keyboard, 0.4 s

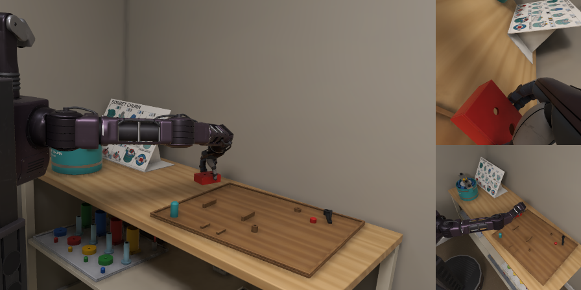R 1 466 1513, 18 97 13, -58 0 82, 52, tips 12 7 104, 20 72 105, 5 73 105, -8 35 47, -18 35 42. Base. Camera 547, 2 22 97, 100 -7 0

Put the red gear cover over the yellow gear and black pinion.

> x15 ring 0 1 -1 B 63 103 -5.1
